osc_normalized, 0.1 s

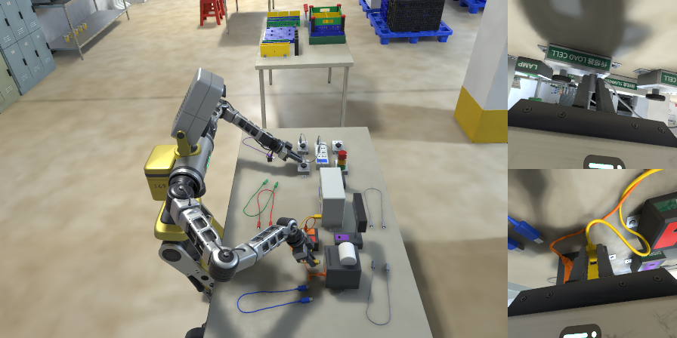R 512 -242 47, 45 0 -89, 0 100 0, 16. L 477 419 49, 81 0 -59, 1 100 0, 13. Base. Camera 442 -1187 1208, -10 79 -60, 99 8 -7

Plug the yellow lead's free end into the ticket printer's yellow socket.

[0.011, -0.008, -0.001, 0.000, 0.000, 0.000, 1.00, 0.000, 0.000, 0.000, 0.000, 0.000, 0.000, 1.00, 0.000, 0.000, 0.000]
